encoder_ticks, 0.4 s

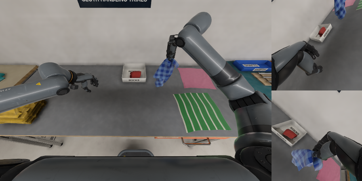R joints 48 53 -27 107 51 -88 38, 641 -212 1106, -1 0 -100, 99 11 -1, 0, tips 16 37 125, 24 51 125, 6 51 126, -13 48 121. L joints 9 98 -22 134 68 -40 28, 494 275 984, 1 0 -100, -89 45 -1, 36, tips 17 -21 123, 26 -73 125, 6 -73 125, -15 -73 121. Torso joints 677. Base. Head 0 52. Camera 125 0 1425, 62 0 -79, 0 -100 0
2590,2647,1741,3270,2626,1046,2484,0,16,37,125,24,51,125,6,51,126,-13,48,121,2145,3164,1793,3575,2823,1597,2372,36,17,-21,123,26,-73,125,6,-73,125,-15,-73,121,677,0,0,2048,2047,2640

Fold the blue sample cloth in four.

2580,2644,1738,3271,2618,1055,2485,0,22,78,104,22,29,114,6,36,118,-13,48,121,2147,3148,1776,3570,2800,1598,2375,36,17,-21,123,26,-73,125,6,-73,125,-15,-74,121,715,0,0,2048,2048,2640
